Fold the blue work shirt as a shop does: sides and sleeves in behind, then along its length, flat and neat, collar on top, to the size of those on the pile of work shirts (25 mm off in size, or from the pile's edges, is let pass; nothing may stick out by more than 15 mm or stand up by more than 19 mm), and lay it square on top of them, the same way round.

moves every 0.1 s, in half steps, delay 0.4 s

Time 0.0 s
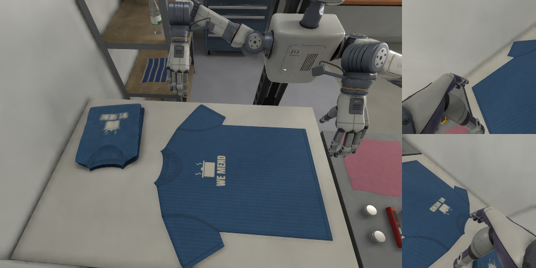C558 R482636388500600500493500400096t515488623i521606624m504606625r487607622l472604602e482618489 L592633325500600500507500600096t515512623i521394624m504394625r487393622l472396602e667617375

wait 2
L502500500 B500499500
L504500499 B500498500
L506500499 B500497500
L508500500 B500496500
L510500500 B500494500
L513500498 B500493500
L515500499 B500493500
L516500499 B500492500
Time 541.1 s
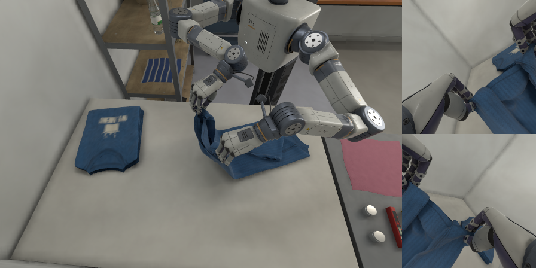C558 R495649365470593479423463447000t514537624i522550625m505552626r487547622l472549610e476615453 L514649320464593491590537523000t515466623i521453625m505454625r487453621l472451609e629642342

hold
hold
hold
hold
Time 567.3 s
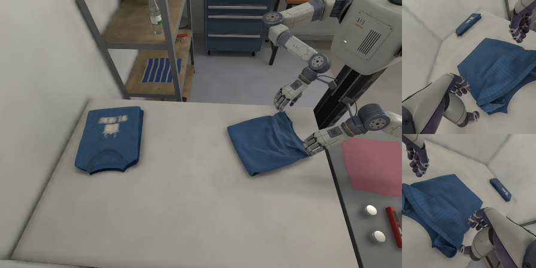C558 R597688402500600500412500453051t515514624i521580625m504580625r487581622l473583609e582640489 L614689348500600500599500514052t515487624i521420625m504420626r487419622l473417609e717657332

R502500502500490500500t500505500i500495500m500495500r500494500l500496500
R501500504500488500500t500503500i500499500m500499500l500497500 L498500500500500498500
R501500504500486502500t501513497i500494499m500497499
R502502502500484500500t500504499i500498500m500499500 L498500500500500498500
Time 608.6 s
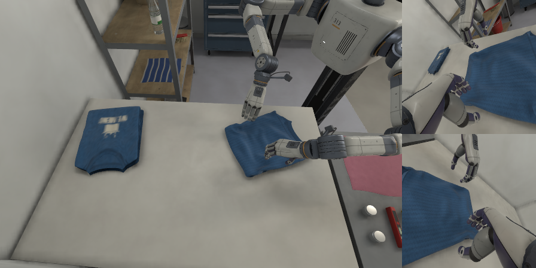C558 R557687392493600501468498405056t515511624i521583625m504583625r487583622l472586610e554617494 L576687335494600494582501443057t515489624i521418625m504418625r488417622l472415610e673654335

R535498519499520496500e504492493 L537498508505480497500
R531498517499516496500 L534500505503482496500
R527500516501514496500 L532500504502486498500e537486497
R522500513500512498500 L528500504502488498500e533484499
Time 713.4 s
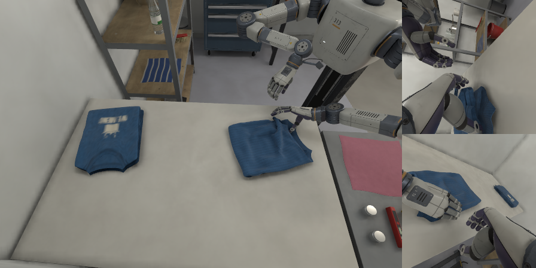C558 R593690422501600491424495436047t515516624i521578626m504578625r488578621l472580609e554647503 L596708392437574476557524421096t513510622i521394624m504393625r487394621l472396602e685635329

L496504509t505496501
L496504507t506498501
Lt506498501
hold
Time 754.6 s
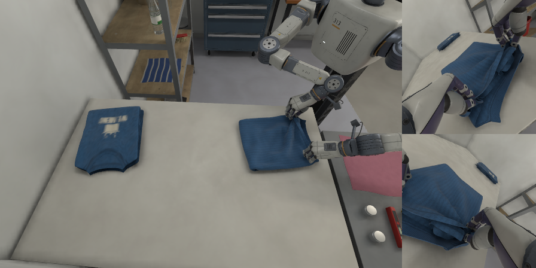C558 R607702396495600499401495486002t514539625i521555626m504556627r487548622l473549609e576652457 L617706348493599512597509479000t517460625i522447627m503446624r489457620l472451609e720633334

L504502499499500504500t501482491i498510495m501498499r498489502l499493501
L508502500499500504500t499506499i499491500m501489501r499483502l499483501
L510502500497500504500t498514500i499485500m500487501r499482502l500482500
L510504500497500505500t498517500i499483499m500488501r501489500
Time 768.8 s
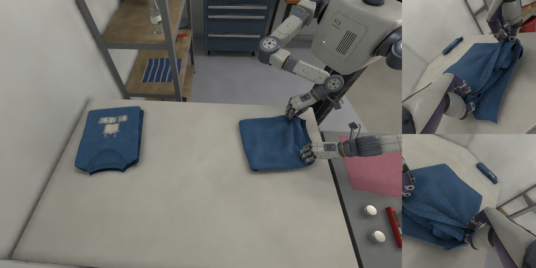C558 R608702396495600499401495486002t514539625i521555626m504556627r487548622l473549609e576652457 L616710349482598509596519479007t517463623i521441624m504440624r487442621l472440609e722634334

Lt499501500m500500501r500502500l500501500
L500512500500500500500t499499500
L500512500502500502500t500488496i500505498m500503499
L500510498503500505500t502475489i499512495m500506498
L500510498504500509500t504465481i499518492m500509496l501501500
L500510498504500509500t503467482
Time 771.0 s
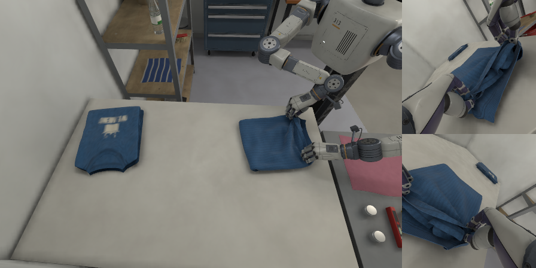C558 R608702396495600499401494486002t514539625i521555626m504556627r487548622l473549609e576652457 L615710349470595511593531480002t516458622i516441625m504442624r487445622l472445609e723634335

L498480498500500492500i504523490m501510495r500501500l500501500
L498480498500498492500
L498482498499498494500
L498486498499500496500
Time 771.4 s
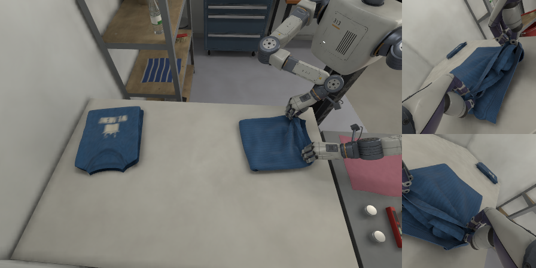C558 R607702396495600499401495486002t514539625i521555626m504556627r487548622l473549609e576652457 L615708348476596511594526480001t516458622i516441625m504444625r487447621l472445609e723633335

L500490500499500496500
hold
hold
hold
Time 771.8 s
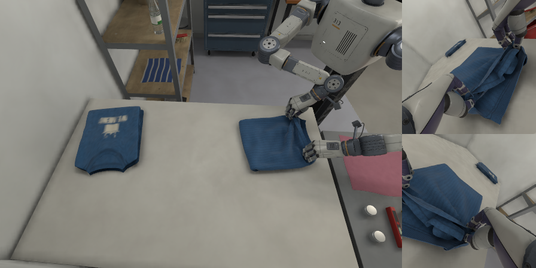C558 R607702396495600499401495486002t514539625i521555626m504556627r487548622l473549609e576652457 L615704348480597511596522481001t516458622i516441625m504444625r487448622l472446609e723633335

hold
R498494500 L498494500
R496488499 L494486499500500498500
R492484500e492480500 L492482498
R490482500 L492480498
R490478500 L490476498500500498500
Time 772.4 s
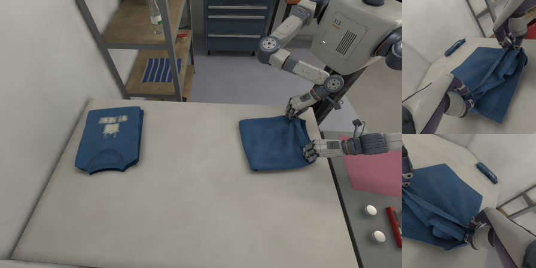C558 R607702396495600499401495486002t514539625i521555626m504556627r487548622l473549609e576652457 L615703348482598510596520481001t516458622i516441625m504444625r487448622l472446609e723632335

R488474500e489478504 L488474498
R484470499e487474505 L484470497498502498500
R480468498e486474507 L480466496498502498500
R478468498 L478466498501500496500
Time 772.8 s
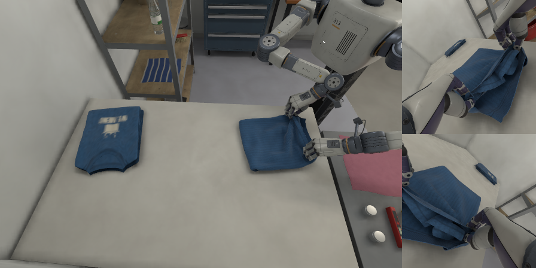C558 R606699396495600499401495486002t514539625i521555626m504556627r487548622l473549609e574649457 L614700347482598510596519481001t516458622i516441625m504444625r487448622l472446609e723632335

R478468498 L478466496
R476468497e486462507 L476468495500500498500
R476470497e484450509 L475470495500500498500
R476474497e488460508 L474472497500500498500
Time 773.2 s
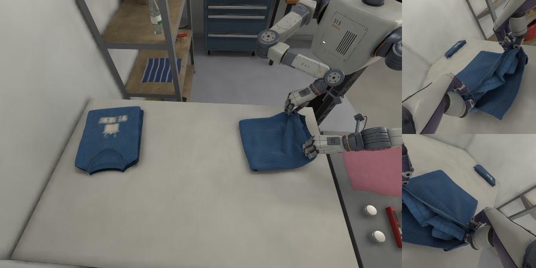C558 R603693396495600499401495486002t514539625i521555626m504556627r487548622l473549609e572644458 L611693347484598510596518479001t516458622i516441625m504444625r487448622l472446609e721632334

R478478498 L478476498500500498500
R480480498 L480480496500500498500
R484484499e490474510 L482484496500500498500
R486488497e493466507 L486488497
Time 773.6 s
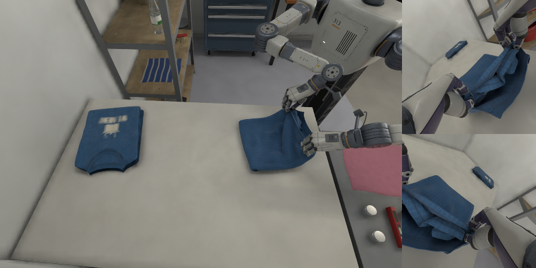C558 R597686395495600499401495486002t514539625i521555626m504556627r487548622l473549609e569636460 L606686346486598511597516480001t517458622i516441625m504444625r487448622l472446609e716633332

R490490498e495472505 L488488500
R494492499
L498498500
hold
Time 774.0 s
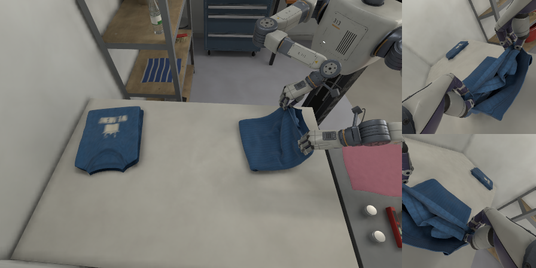C558 R593682395495600499401495486002t514539625i521555626m504556627r487548622l473549609e567631462 L601682345488599511597514480001t517458622i516441625m504444625r487448622l472446609e712634331

hold
hold
hold
hold
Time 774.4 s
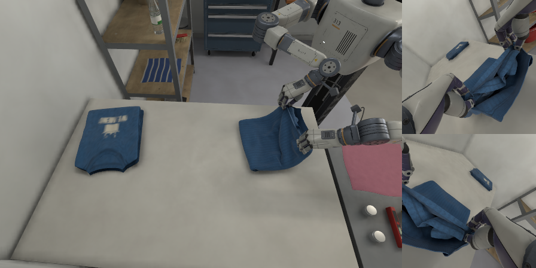C558 R592680394495600499401495486002t514539625i521555626m504556627r487548622l473549609e567628462 L600680345488599511597514480001t517458622i516441625m504444625r487448622l472446609e710634331

R494494501 L494494499500500498500
R488488500 L488488498
R484484499e494482509 L484484499
R484484497e494474509 L484484499
R482482496500498500500e496458509 L482480496
R480480496e498450510 L480478496502500500500e482492496
R478474498e498452510 L478476498e476492495
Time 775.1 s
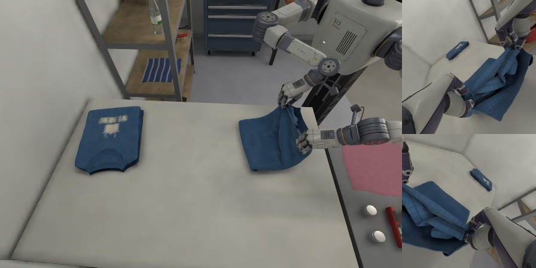C558 R590679394495600499401495486002t514539625i521555626m504556627r487548622l473549609e566627463 L598679345489599511597514480001t517458622i516441625m504444625r487448622l472446609e709634331

R476472497e498462512 L476474497
R474472497 L474474497
R472470496 L470470496
R468466496 L468466496502500500500
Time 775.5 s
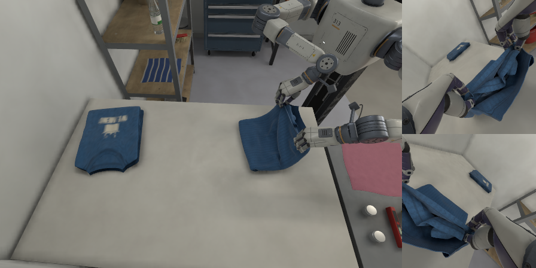C558 R587675394495600499401495485002t514539625i521555626m504556627r487548622l473549609e566619465 L595675344489599512597514480001t517458622i516441625m504444625r487448622l472446609e705634330

R464462495 L466462495
R464460495 L464460495
R464460495 L464458495500502498500
R460458496 L462458494
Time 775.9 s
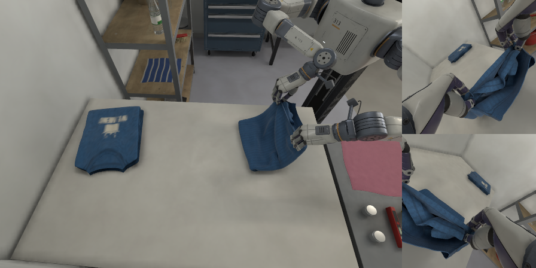C558 R581669393495600499401495485002t514539625i521555626m504556627r487548622l473549609e565613467 L589669344489599512597514480001t517458622i516441625m504444625r487448622l472446609e699633329

R458456496 L458456496500500500500
R460456494 L458456496
R460456494 L460456494e456476503
R462456494e502476511 L462456494e456476505
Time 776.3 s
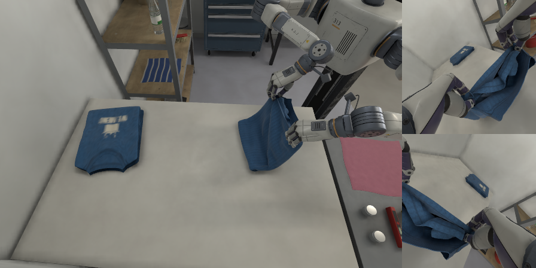C558 R572660392495600499401495485002t514539625i521555626m504556627r487548622l473549609e563608471 L580660342489599513597513479001t517458622i516441625m504444625r487448622l472446609e687631329

R464456497e502474509 L464454495
R468456498 L468456496
R472460496 L472460496
R476460495 L476460497
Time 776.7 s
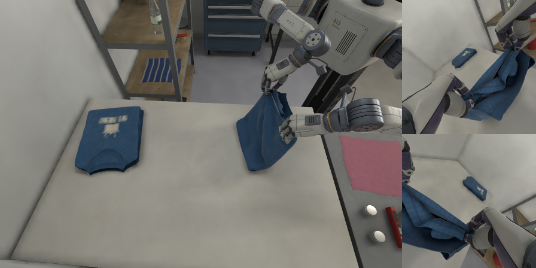C558 R565651391495600499401495485002t514539625i521555626m504556627r487548622l473549609e563605473 L573652341489598514597513479001t517458622i516441625m504444625r487448622l472446609e680629329

R480462496 L480462498
R484464497 L482464496
R486466497 L484466497
R486468499 L486470499
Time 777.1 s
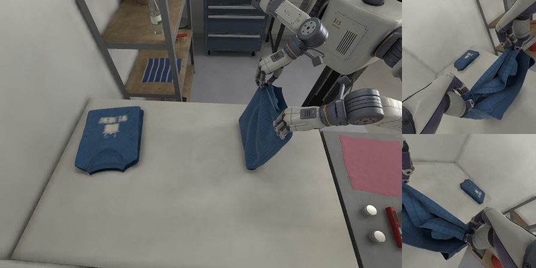C558 R557642390495600499401495485002t514539625i521555626m504556627r487548622l473549609e564601475 L565642340489599514597513479001t517458622i516441625m504444625r487448622l472446609e671624331

R488472500 L488472500
R490476498 L490474498
R492476498 L492476498
R494478499 L494478499
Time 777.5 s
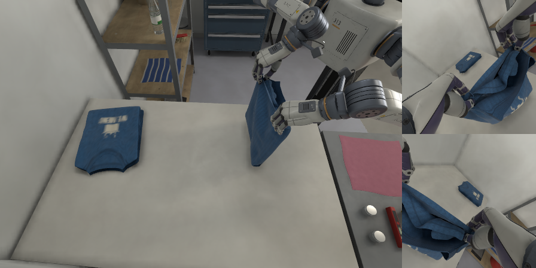C558 R554634389495600499401495485002t514539625i521555626m504556627r487548622l473549609e565598475 L561635340489599513597513479001t517458622i516441625m504444625r487448622l472446609e665621333

R494482501 L494482499
R496488501 L496488499
hold
hold
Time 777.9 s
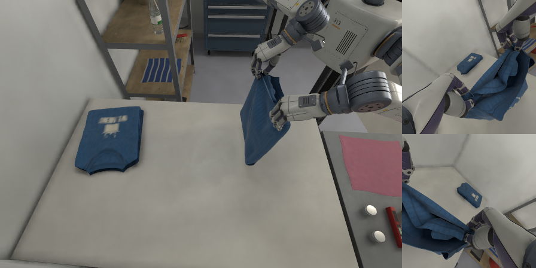C558 R551629389495600499401495485002t514539625i521555626m504556627r487548622l473549609e566596474 L559629339489598513597513479001t517458622i516441625m504444625r487448622l472446609e661618334

hold
hold
hold
hold
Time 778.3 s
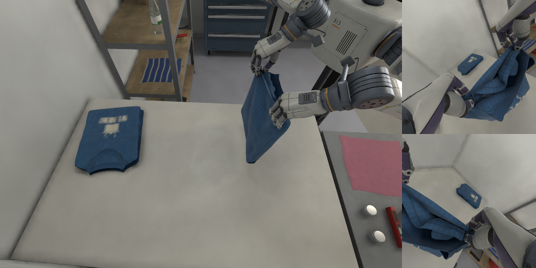C558 R550626389495600499401495485002t514539625i521555626m504556627r487548622l473549609e566595474 L558626339489599513597513479001t517458622i516441625m504444625r487448622l472446609e660616335

hold
hold
hold
hold
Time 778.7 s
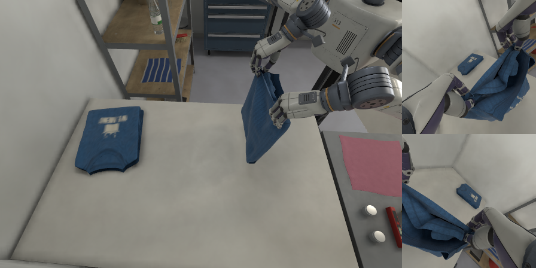C558 R550626389495600499401495485002t514539625i521555626m504556627r487548622l473549609e566595474 L558626339489599513597513479001t517458622i516441625m504444625r487448622l472446609e660617335

B502499500
B506496502
R498500500 B513491504
L496500501 B521487506
